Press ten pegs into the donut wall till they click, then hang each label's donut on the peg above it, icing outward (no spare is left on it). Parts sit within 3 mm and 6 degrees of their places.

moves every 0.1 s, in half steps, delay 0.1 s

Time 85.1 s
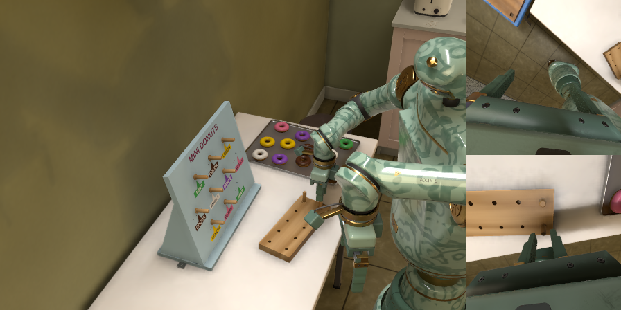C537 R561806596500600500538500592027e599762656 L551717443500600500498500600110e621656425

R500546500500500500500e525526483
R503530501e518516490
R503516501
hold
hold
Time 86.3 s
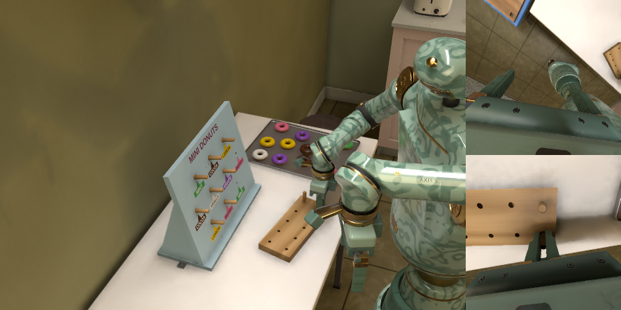C537 R561814596500600500538500592010e603766654 L551717443500600500498500600110e621656425

R497464499501500502500
R483452501503504512500
R469450504505506522500
R458458504506508530500
R455474506506508534500
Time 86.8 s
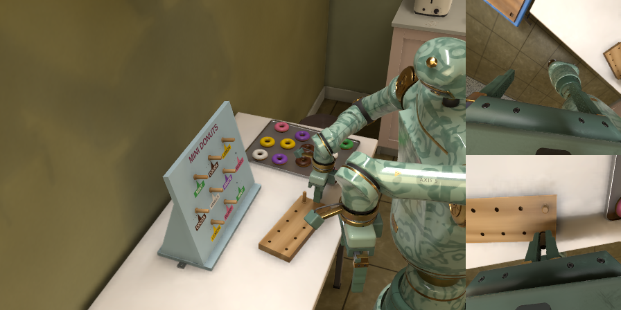C537 R556804597488599502541502591010e599762656 L551717443500600500498500600110e621656425

R453484507506508536500
R455488506508508534500
R454488504508510534500
R454490504506510536500
R455492506506508536500
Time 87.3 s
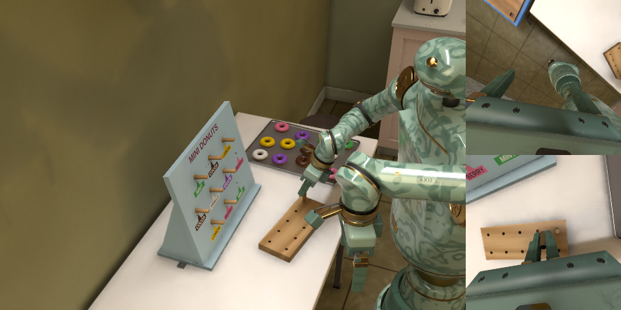C537 R543800598459590511547511588010e601766653 L551717443500600500498500600110e621656425

R455492506506508536500
R455494506506508536500
R456494508508510534500
R454494508508510534500
R454494508506508536500
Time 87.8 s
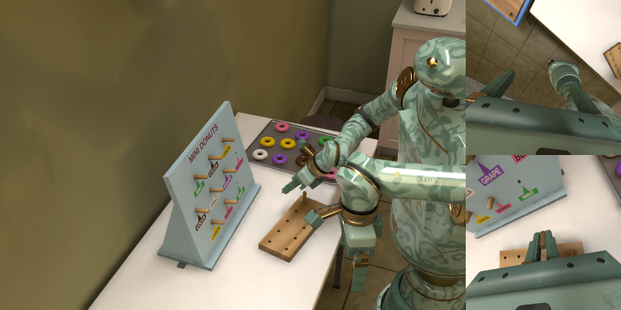C537 R530798600433572521549521584010e602768651 L551717443500600500498500600110e621656425

R452492509506508536500
R450492510506508534500
R448494511508508534500e484502487
R444496512508508536500e479502485
R437496515506508534500e475504482
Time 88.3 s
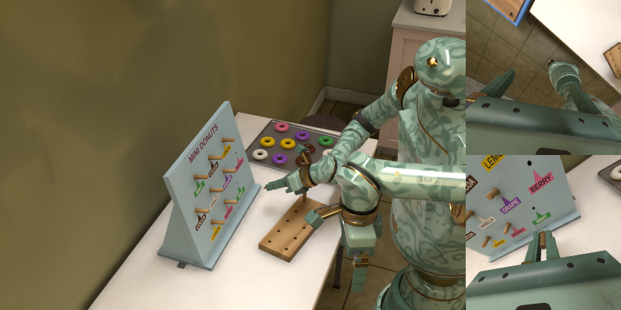C537 R517797602416545531547532582010e599769647 L551717443500600500498500600110e621656425

R432500520505508533500e470502480
R440502518505506522500
R459504515502502510500
R480504510
R493502505
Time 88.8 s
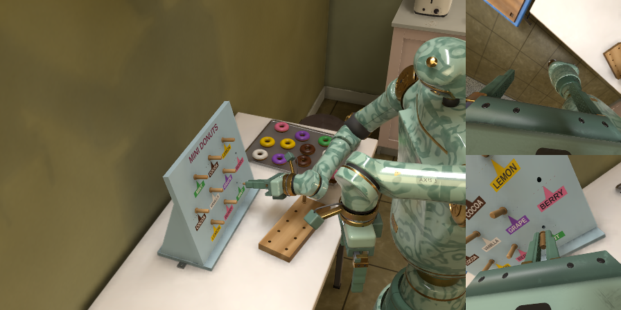C537 R502797606411526536544538581010e593769644 L551717443500600500498500600110e621656425

hold
hold
R493500505
R484502509
R480504510
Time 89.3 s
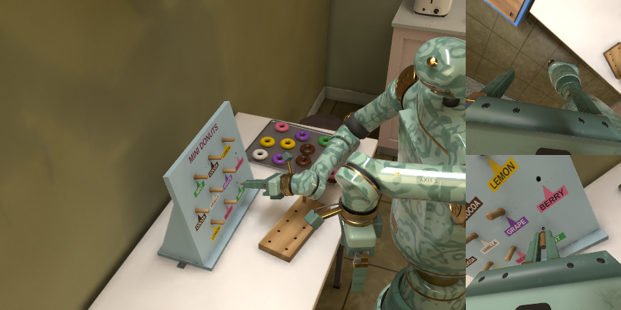C537 R501798607411526536544538581010e592769644 L551717443500600500498500600110e621656425

R482504508498500501500
R485502506
R487502505
R483504507
R482504508
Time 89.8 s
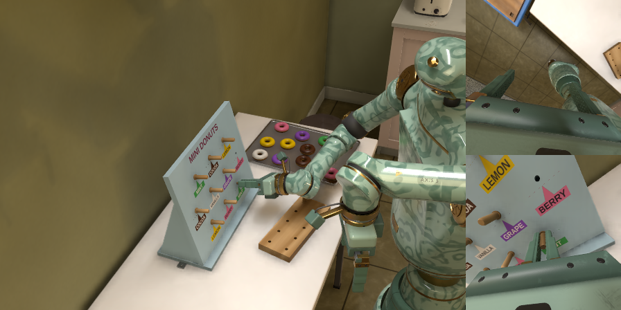C537 R497799609411526536544539581010e591768643 L552717443500600500498500600110e621656425

R478506509
R475506513500500500500
R475506513
hold
hold
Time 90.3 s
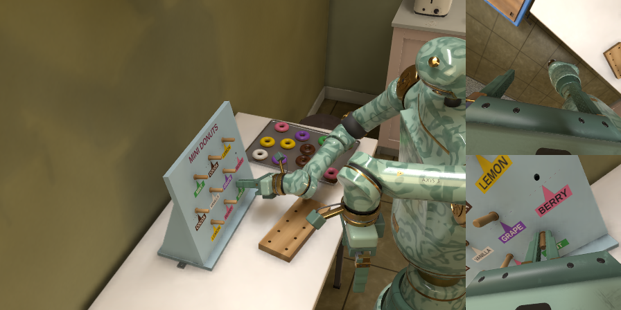C537 R496799609411526536544539581010e590768643 L552717443500600500498500600110e621656425

R491500504e493494503
R496498502500500500518
R498498501
hold
hold
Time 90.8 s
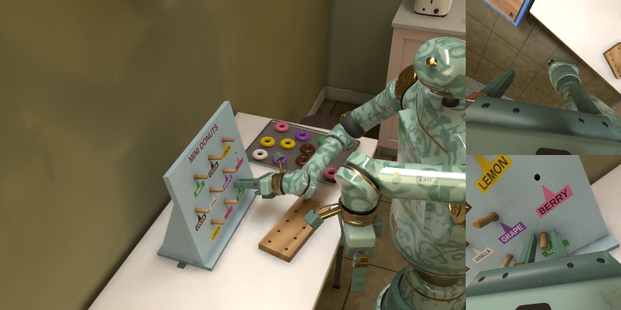C537 R495799609411526536544539581028e589768644 L551717443500600500498500600110e621656425

R504498498
R517496493
R533492486500498496500
R556488479497496488500
R574486474496496480500e531502517
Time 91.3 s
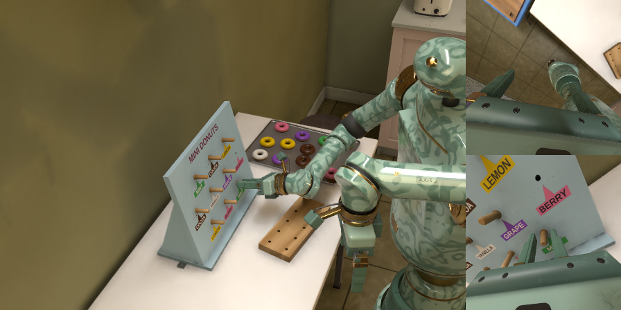C537 R500798607411529535544538581028e593769645 L551717443500600500498500600110e621656425

R571490479496494474500e526496520
R559494486494492470500e520492522
R551498492494492466500
R546500496494492464500
R542500498494492466500
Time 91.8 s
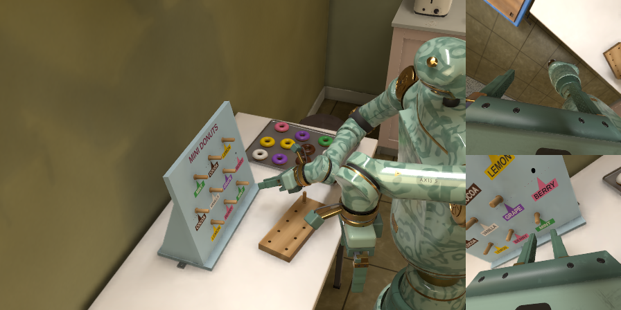C537 R517796603420553528548529583028e599767650 L551717443500600500498500600110e621656425

R540502498494490466500
R539502499492490464500e499484518
R538500502492492464500e494482516
R537500500494492466500
R538500502494492466500
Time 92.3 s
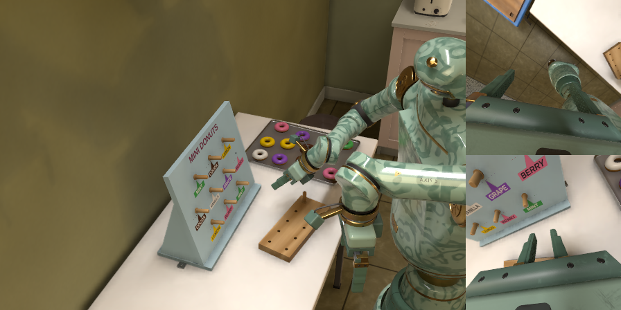C537 R528796603439577517548519586028e599763655 L551717443500600500498500600110e621656425

R536500502494492466500
R536500502492492464500
R536502502492492464500
R538502502494492466500
R538502502494490466500
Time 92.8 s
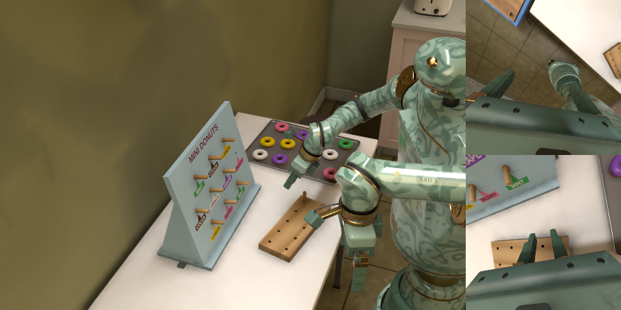C537 R538797603466594508545509589028e597759657 L551717443500600500498500600110e621656425

R538504502492492466500
R536508502492492466500
R535512501493492468500
R527518502496494476500
R518520501498496484500
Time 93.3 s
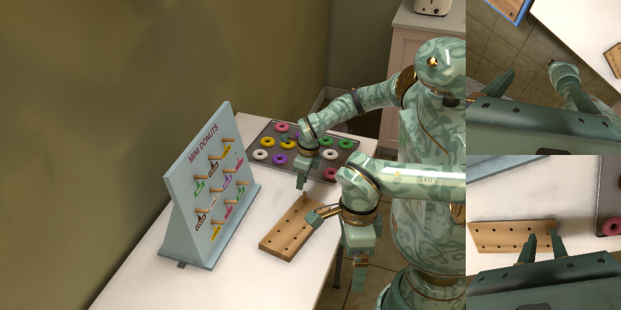C537 R547799604494600501539501592028e594755660 L551717443500600500498500600110e621656425

R509514501
R503504501499500498500
R500500500
hold
R500502500
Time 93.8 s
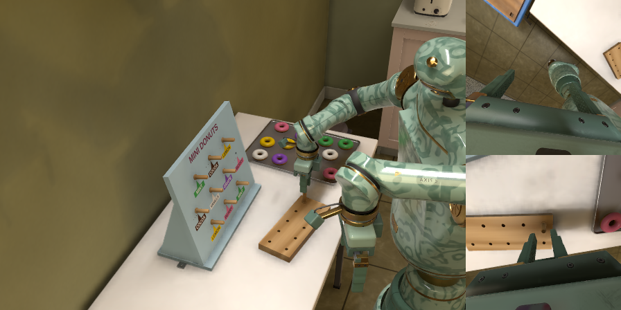C537 R549802604500600500538500592028e594755659 L551717443500600500498500600110e621656425

R500512500
R500524500
R501542502
R501554502
R500548500e519528483
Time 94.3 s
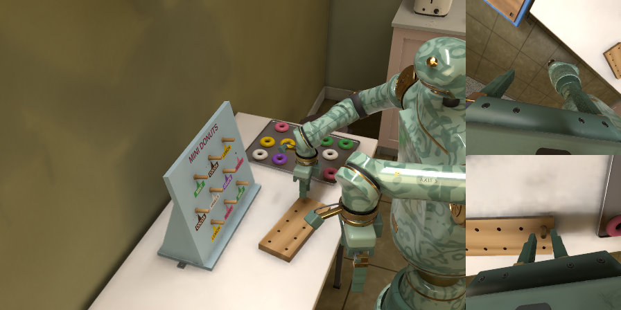C537 R549810604500600500538500592028e597760657 L551717443500600500498500600110e621656425

R500532500
R500516500
hold
hold
R500498500500500500471
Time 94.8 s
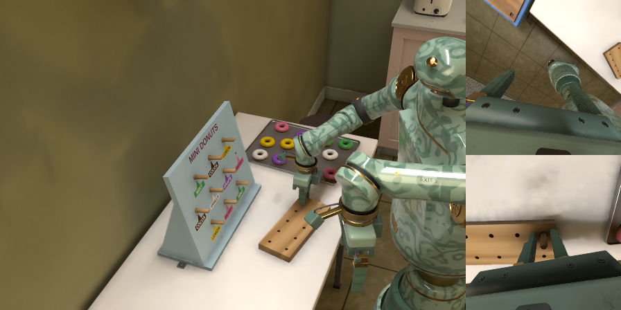C537 R549815604500600500538500592028e599762656 L551717443500600500498500600110e621656425

hold
hold
hold
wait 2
R502480499
R500460500501500502500
